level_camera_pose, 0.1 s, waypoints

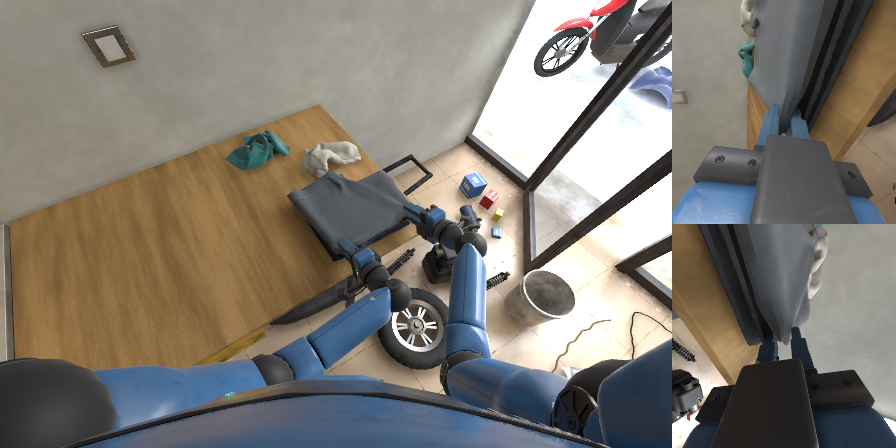R 225 748 529, -49 40 77, -22 -91 34, 22. L 23 747 405, -49 40 78, 21 91 -34, 18. Base. Head 0 57. Camera 1600, 0 84 54, 100 0 0
R556687382451540577478409534022 L506687351451540578521591466018 B500500500 E500500

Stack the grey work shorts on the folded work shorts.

R556687383452541577478409535029 L506686352451541577522591465030 E496499
